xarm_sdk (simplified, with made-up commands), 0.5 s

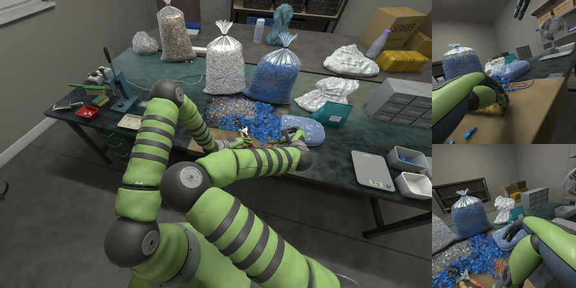R 607 -113 240, 55 44 -72, 71 -69 12, 100, tips 15 -17 143, 23 98 144, 6 98 144. L 644 20 12, 23 -48 -85, -73 49 -47, 0, tips 20 -63 140, 25 -73 145, 7 -74 145. Camera 45 22 837, 58 17 -79, 28 -96 0
right.set_servo_cartesian([606.9, -113.3, 240.2, 170.3, -43.4, 52.5])
right.set_gripper_position(719)
right.move_thumb(15.1, -16.6, 143.0)
right.move_index(23.2, 98.2, 143.8)
right.move_middle(6.4, 98.3, 143.5)
left.set_servo_cartesian([644.5, 20.4, 11.8, -150.8, -13.8, -131.3])
left.set_gripper_position(0)
left.move_thumb(20.0, -63.5, 140.0)
left.move_index(24.7, -72.6, 144.8)
left.move_middle(6.5, -74.2, 144.6)

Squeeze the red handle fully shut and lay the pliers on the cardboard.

right.set_servo_cartesian([606.9, -113.4, 240.2, 170.3, -43.4, 52.5])
right.move_thumb(14.9, -16.1, 142.5)
right.move_index(23.5, 98.0, 143.6)
right.move_middle(6.3, 98.5, 143.6)
left.set_servo_cartesian([651.2, 25.3, 38.6, -151.8, -13.3, -132.6])
left.move_thumb(20.4, -68.0, 138.8)
left.move_index(23.7, -68.7, 143.9)
left.move_middle(6.6, -74.1, 144.6)
